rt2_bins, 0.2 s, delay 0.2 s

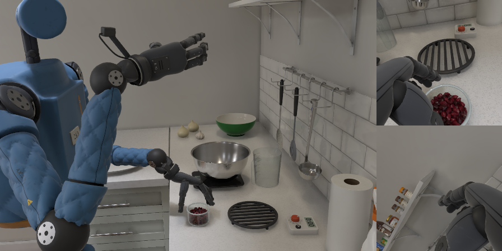R 430 -179 646, 22 96 16, 97 -23 6, 96, tips 17 -13 122, 29 106 124, 6 107 125, -18 107 121. L 468 78 60, 14 -42 -90, -95 -32 0, 96, tips 17 13 122, 29 -105 124, 6 -107 125, -18 -107 121. Camera 418 -1027 702, 3 96 -29, 100 -5 -5

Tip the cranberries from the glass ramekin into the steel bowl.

0 128 128 128 128 128 128 0 128 128 128 128 128 128 128 128 128 128 128 128 129 127 124 128 128 128 1 128 128 128 128 128 128 128 128 128 128 128 128
